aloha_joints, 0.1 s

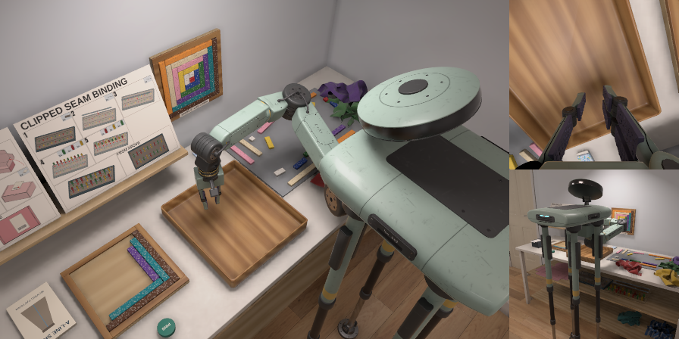R joints 18 103 -80 117 -74 93 -58, 539 285 111, 2 0 -100, 37 93 1, 29. Torso joints 602. Base. Camera -213 710 1203, 52 -42 -74, -61 -79 2
[0.314, 1.806, -1.394, 2.043, -1.297, 1.621, -1.011, 0.24, 0.602, 0.000, 0.000, 0.000]

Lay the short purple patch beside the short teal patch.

[0.472, 1.800, -1.363, 2.137, -1.277, 1.629, -0.984, 0.24, 0.602, 0.000, 0.000, 0.000]
